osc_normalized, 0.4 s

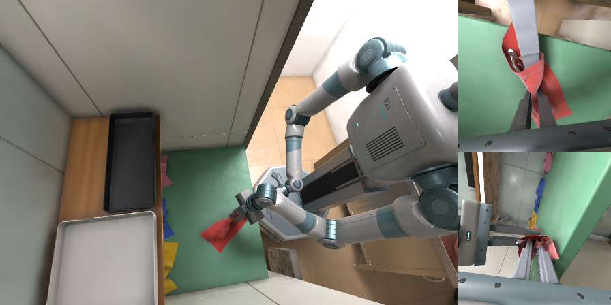R 471 122 828, 93 36 -7, -4 -9 -99, 12. L 539 142 825, 35 14 -93, -36 93 0, 13. Base. Camera 695 259 1850, -16 -38 -91, -98 13 12

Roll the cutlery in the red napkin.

[-0.088, -0.034, 0.005, 0.000, 0.000, 0.000, 0.81, 0.000, 0.000, 0.000, 0.000, 0.000, 0.000, 0.84, 0.000, 0.000, 0.000]
